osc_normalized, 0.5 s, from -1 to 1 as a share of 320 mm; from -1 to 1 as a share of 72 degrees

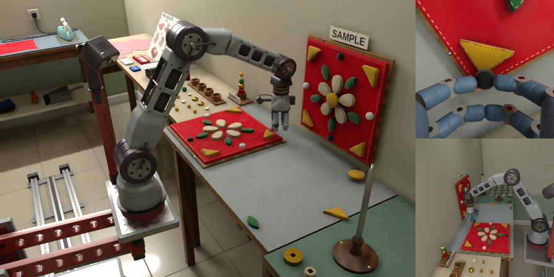R 884 23 51, 0 -1 -100, 40 92 -1, 17, tips 18 -16 131, 18 17 131, -18 6 126, -18 -7 126. Base. Camera 206 -1093 756, 28 82 -50, 93 -35 -5

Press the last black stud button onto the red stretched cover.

[-0.038, 0.376, -0.006, 0.000, 0.000, 0.000, 0.96, 0.000, 0.000, 0.000, 0.000, 0.000, 0.000, 0.000, 0.000, 0.000, 0.000, 0.000, 0.000, 0.000, 0.000, 0.000]
